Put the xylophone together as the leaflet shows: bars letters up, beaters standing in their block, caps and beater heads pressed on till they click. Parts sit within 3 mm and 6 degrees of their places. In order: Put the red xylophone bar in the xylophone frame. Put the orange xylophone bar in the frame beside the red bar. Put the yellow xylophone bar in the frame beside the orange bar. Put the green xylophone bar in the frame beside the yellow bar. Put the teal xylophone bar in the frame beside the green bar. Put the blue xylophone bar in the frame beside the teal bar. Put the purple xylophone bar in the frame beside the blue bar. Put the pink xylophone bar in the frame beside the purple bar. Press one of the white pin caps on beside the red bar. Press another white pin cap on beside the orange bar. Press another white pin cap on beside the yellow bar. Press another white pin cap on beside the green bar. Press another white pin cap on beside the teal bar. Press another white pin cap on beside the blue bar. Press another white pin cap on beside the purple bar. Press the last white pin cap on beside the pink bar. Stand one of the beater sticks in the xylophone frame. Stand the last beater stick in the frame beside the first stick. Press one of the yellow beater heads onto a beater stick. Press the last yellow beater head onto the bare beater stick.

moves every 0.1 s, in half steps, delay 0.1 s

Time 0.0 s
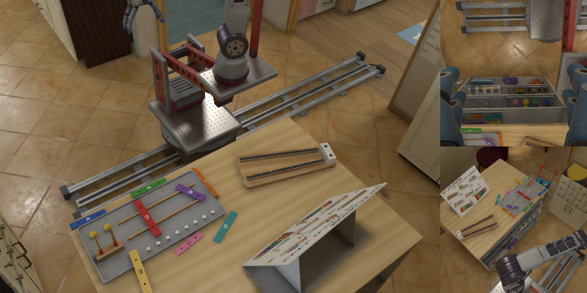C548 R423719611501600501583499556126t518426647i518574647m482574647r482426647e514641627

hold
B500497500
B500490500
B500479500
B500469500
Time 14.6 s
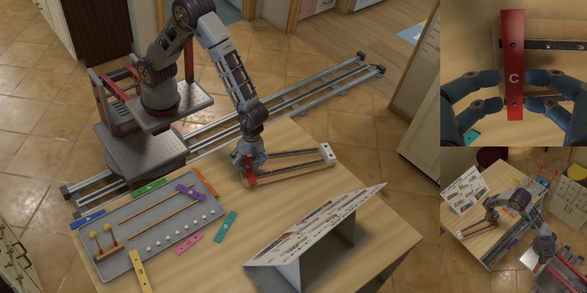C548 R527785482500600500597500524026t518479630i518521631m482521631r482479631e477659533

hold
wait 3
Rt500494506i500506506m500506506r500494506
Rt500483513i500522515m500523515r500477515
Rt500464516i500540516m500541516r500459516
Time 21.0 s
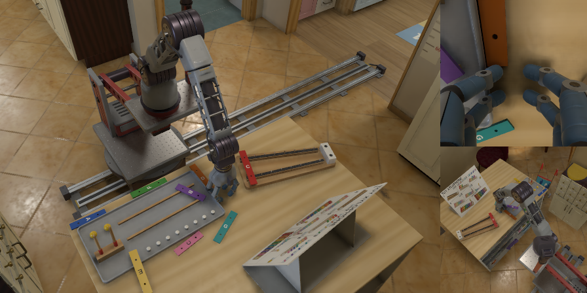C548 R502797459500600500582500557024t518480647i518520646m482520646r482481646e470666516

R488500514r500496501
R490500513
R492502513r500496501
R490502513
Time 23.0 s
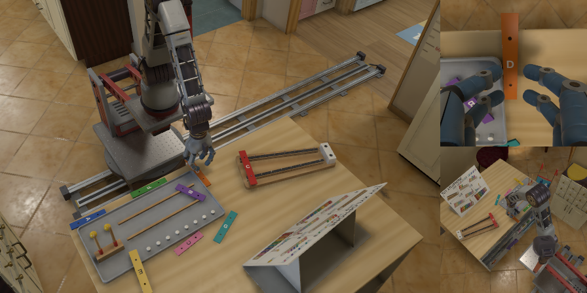C548 R479785487501600500582500557024t518480647i518520646m482520646r482480647e453648540

R466500540
R474500529
R486500516
hold
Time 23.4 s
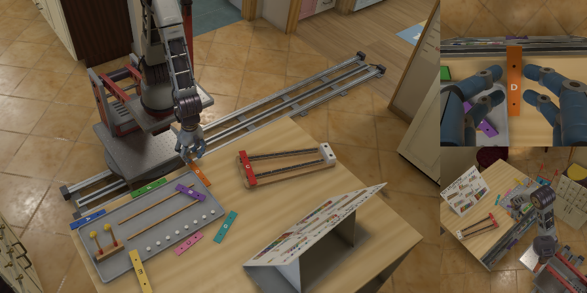C548 R473785493501600500582500557024t518480647i518520646m482520646r482480647e450646545

R500500500
hold
Rt500498500i500502500m500502500r500498500
R504500501t500495500i500506500m500506500r500495500
R508500501t500492500i500509500m500509500r500491500
R510500499t500490500i500511500m500511500r500489500
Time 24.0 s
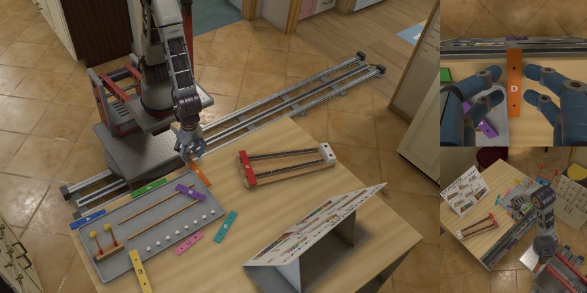C548 R474785493500600500582500557031t518476647i518523646m482523646r482477647e450646545

R510500499t500489500i500511500m500511500r500489500
R510500501t500489500i500511500m500511500r500489500
R512500502t500489500i500512500m500511500r500488500
R514500500t500489500i500512500m500512500r500488500
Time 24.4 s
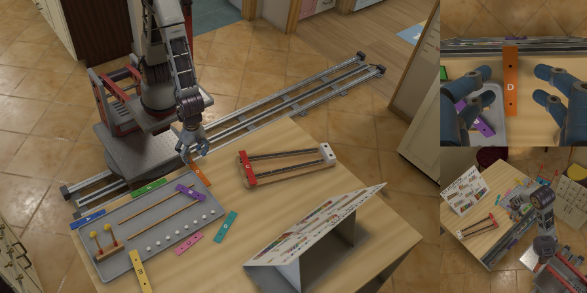C548 R476785494500600500582500557058t518463647i518536646m482536647r482464647e451647545

R514500500t500489500i500512500m500512500r500488500
R514500502t500489500i500512500m500512500r500488500
R516500502t500489500i500511500m500512500r500489500
R518500500t500489500i500511500m500511500r500489500
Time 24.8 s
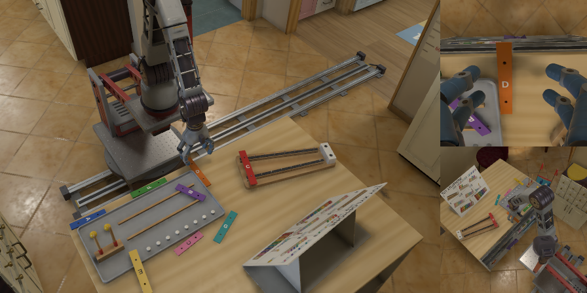C548 R480784494500600500582500557090t518447647i518553647m482553647r482447647e452647545

R518500500t500489500i500511500m500511500r500489500
R520500501500502500500t500488500i500511500m500511500r500488500
R522502501t500488500i500511500m500511500r500489500
R520502501t500493501i500511500m500511500r500489500
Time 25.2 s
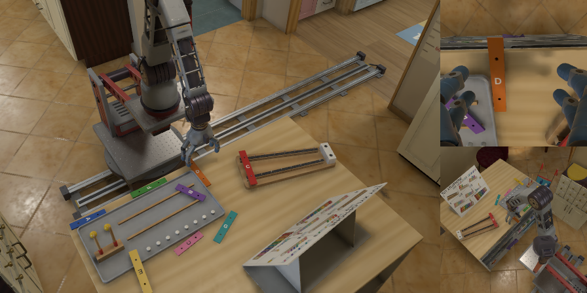C548 R483785494500600500583500556116t518433647i518565647m482565647r482434647e455647544

R520502503500502500500t500495500
R520502503r500497500
R518504500
R518504500
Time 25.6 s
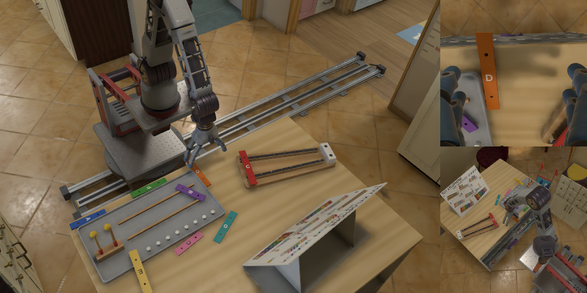C548 R488785494500600500583500555126t518426647i518574647m482574647r482426647e457648543

R516506500502502500500
R514506500
R514506502
R512506502
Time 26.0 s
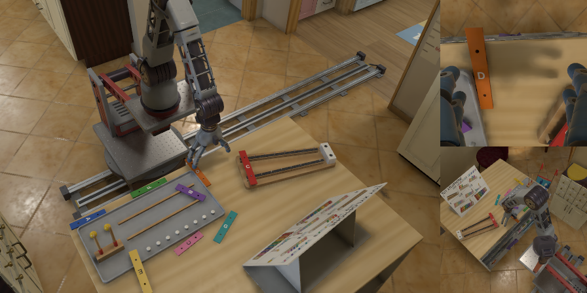C548 R491786494499600501584500555126t518426647i518574647m482574647r482426647e459649542

R510506501
R510506501
R508508499
R508508499
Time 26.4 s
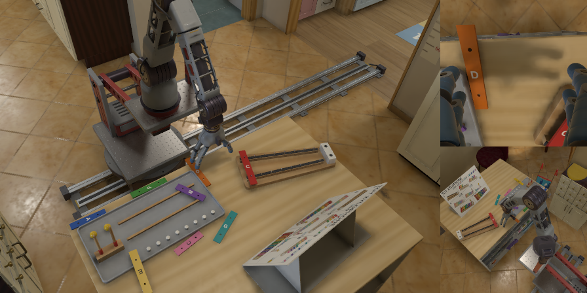C548 R493788495499600501584500555126t518426647i518574647m482574647r482426647e461650540

R508506501
R506506501
R504508499
R506508501
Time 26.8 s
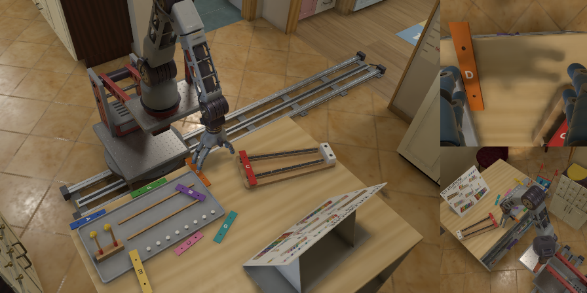C548 R495789495500600501584500555126t518426647i518574647m482574647r482426647e462651539

R506506501
hold
hold
hold
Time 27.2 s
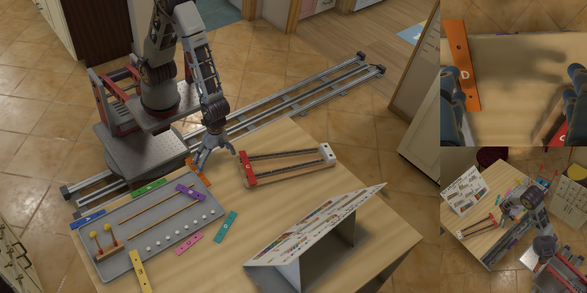C548 R496790495500600501584500555126t518426647i518574647m482574647r482426647e463651539

R498508500
R498514500
R498518500
R498520500
R500520500
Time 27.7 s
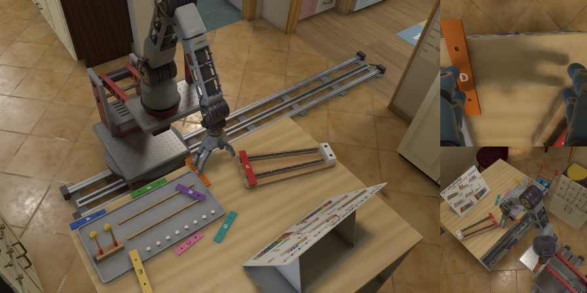C548 R495793494500600501584500555126t518426647i518574647m482574647r482426647e465652536

R500518500
R500516500
R500514500
R500510500
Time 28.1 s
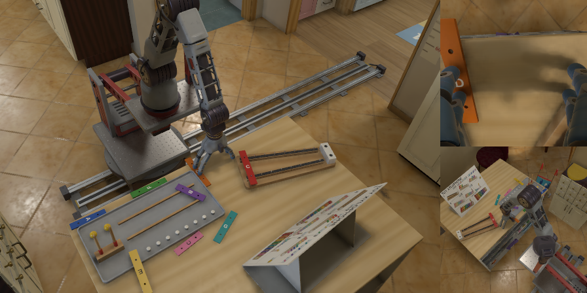C548 R495797494500600501584500555126t518426647i518574647m482574647r482425647e466654534

Rt500501500r500501500
hold
hold
R501504504r500502500
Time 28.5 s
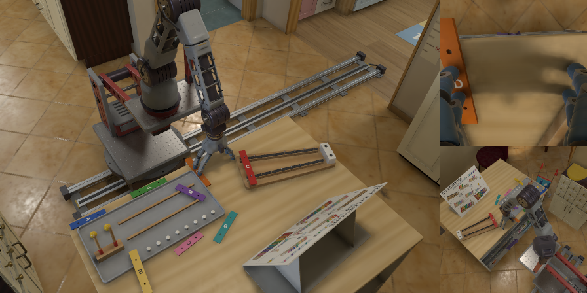C548 R495797494498600500584501555126t518425646i518574647m482574647r482425646e467654534

R503504506
R505504509
R505504511t500503501
R505504511r500503502
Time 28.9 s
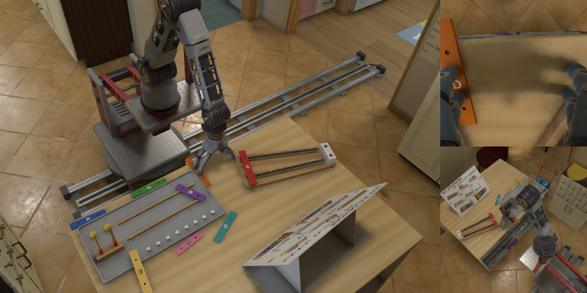C548 R496798496499600500584501555126t518424646i518574647m482574647r482424645e467654535

R503504508t500504501r500504502
R501502506t500505502
Rr500505502
R502496502t501505502r500505502
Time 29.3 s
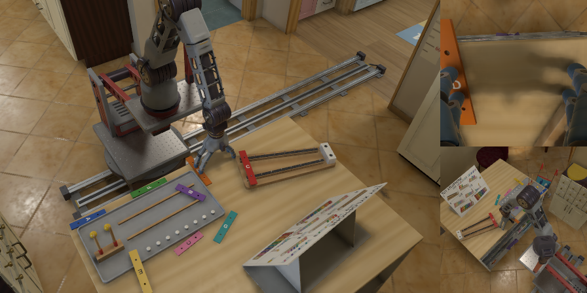C548 R496797497499600500584501555126t518425646i518574647m482574647r482425646e467654535

R502488502
R500478502
R500468500t500499500r500499500
R500476500t500497499r500498499
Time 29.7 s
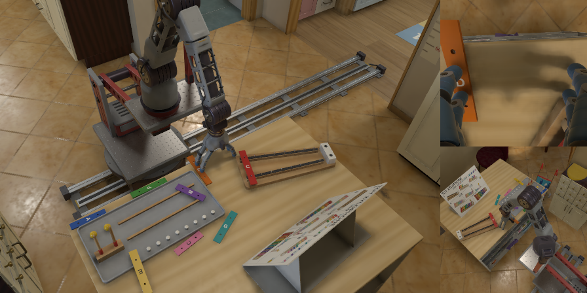C548 R496794497499600500584500555126t519429648i518574647m482574647r482429648e465652538

Rr500498499
hold
hold
Rr500499500
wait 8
R498498500t499504500i500496500m500496500r500504500
R494494499t499507500i500493500m500493500r500507500
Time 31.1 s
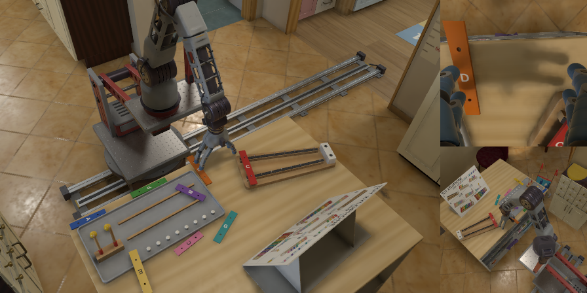C548 R496792497500600501584500555126t519427647i518573647m482573647r482427647e464651539

R492492499t500509500i500491500m500491500r500510500
R492494499t500510500i500490500m500490500r500510500
R490494499t500509500i500490500m500490500r500510500
R488494498t500507500i500490500m500490500r500510500
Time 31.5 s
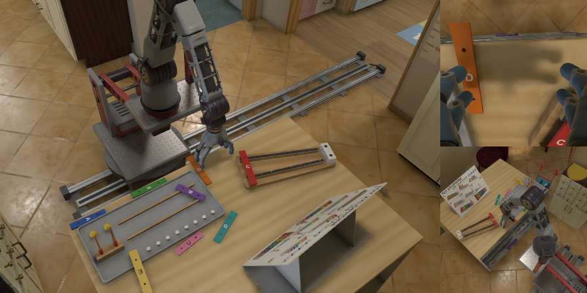C548 R495790497500600501584500555107t518439647i518562647m482562647r482438647e462650540

R488494498t500505500i500489500m500490500r500511500
R488494498t500505500i500489500m500490500r500511500
R486494498t500506499i500489498m500490499r500511498
R482496498t500507500i500489494m500490496r500511494
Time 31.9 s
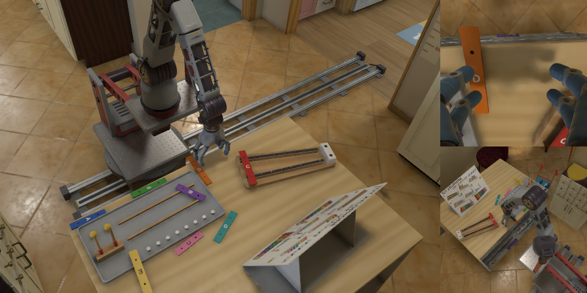C548 R492789497500600501584500555087t518446647i518549647m482550647r482451647e460649541

R480498497t500508500i500489490m500490491r500511489
R480498499t500508498i500490487m500490488r500510487
R480500499t500509494i500491490m500490488r500509490
R480500497498500500500t500508490i500491494m500490492r500509494
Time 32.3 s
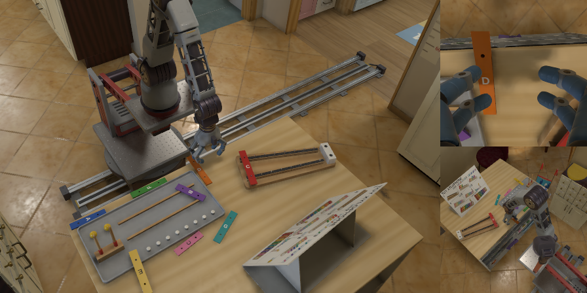C548 R488789496500600501584500555061t518457645i518533635m482535637r482467634e458649542

R480500497t500509488i500490498m500490496r500510498
R480500497t500509490i500494499m500491499r500506499
R480500497t500509494i500494500r500505500
R482500500t500507498i500497500m500496500r500503500
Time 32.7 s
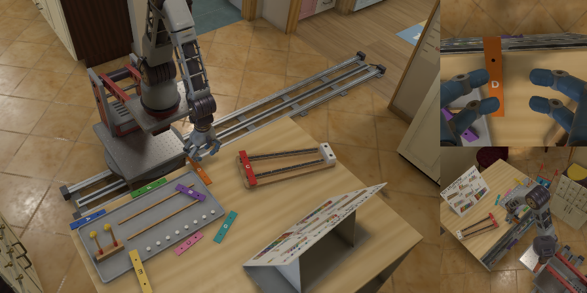C548 R483789496500600500584500555037t518470631i518523631m482523631r482477631e456648542

R484502500t500506500
R484504498t500505500
R484502498i500498499m500499499r500501499
R486502498t500504498i500495498m500495498r500505498
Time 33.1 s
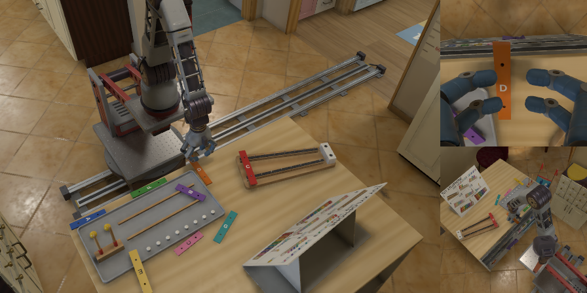C548 R480789495500600500584500555029t518477631i518521631m482521631r482479631e454648542

R488504498t500502500i500500499m500501500r500501500
R488504498m500501501r500499501
R490504499i500502501
R492506499
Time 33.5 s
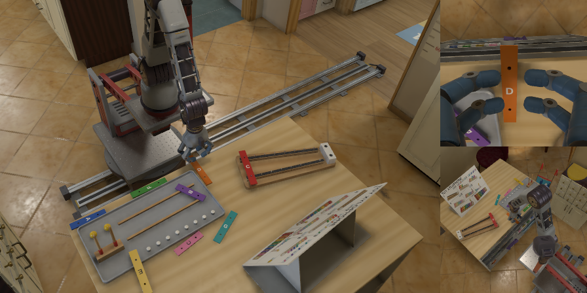C548 R477790495500600500584500555026t518479631i518520630m482520631r482480630e453648541

R492506501
R492506501
R494506499
R494506499
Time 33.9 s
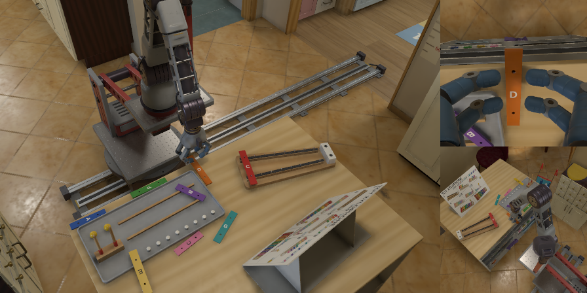C548 R475791495500600500584500555026t518479631i518521631m482521631r482479631e453648540

hold
hold
hold
R502508500
R504518501500502500500
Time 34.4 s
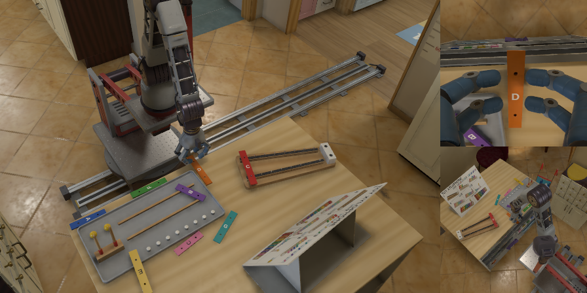C548 R475792495500600500584500555026t518479631i518521631m482521631r482479631e454649539

R504526501
R504528501500504500500
R502528500
R502524500500502500500
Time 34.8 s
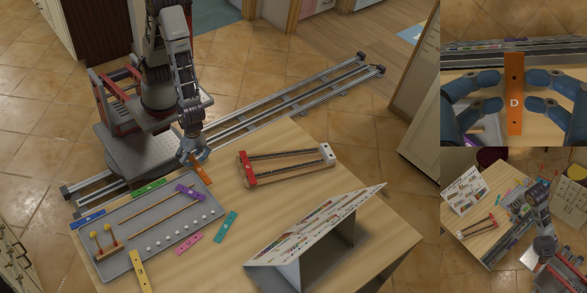C548 R476798495500600500585500553026t518479631i518521631m482521631r482479631e457651534

R500522500
R500518500
R500512502
hold
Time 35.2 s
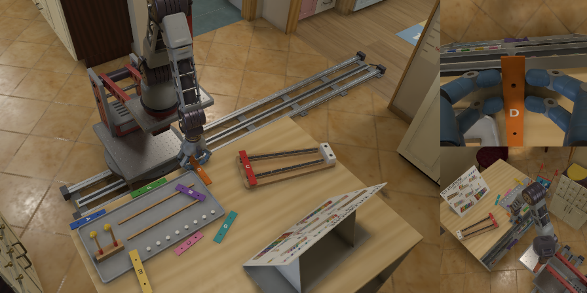C548 R476802495500600500585500552026t518479631i518521631m482521631r482479631e458653531

R500500500
hold
Rt500503500i500498500m500498500r500502500
Rt500506500i500495500m500495500r500505500
Ri500495500m500495500r500505500
Rt500500499i500499499m500499499r500501499
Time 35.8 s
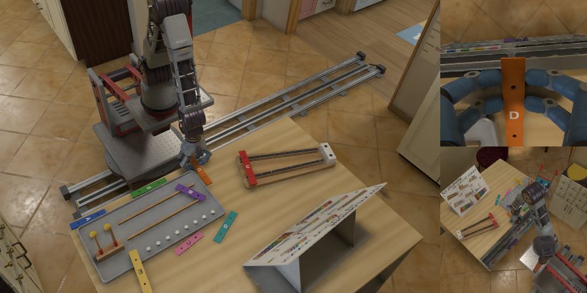C548 R476802495500600500585500552021t518482632i518519631m482519631r482481631e458653531

R500500500t500502497i500495497m500495497r500505497
Ri500494497m500494497
Ri500495498
Rm500495498
Rt500503499i500495498r500505498
R500500500i500494497m500494497r500506497
R500498500t500504499i500493497m500493497r500507497
R502488500t500505498i500492496m500492496r500508496
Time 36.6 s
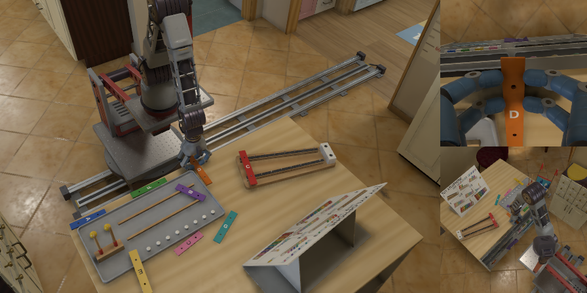C548 R476801495500600500585500552020t518482630i518518630m482518630r482482630e458653531

R506476499m500491496r500509496
R516472500500502500500t500506497i500491496m500490495r500510495
R528472500500504500500t500507497i500490495
R542472500500506500500i500489495m500489495r500511495
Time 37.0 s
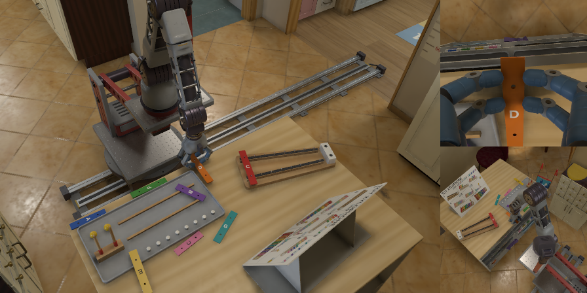C548 R478797495500600500586500551020t518482630i518518630m482518630r482482630e457651536

R552474501500506500500
R564476501500508500500t500507496m500488494r500512494
R575474500500512498500
R581476501500516498500
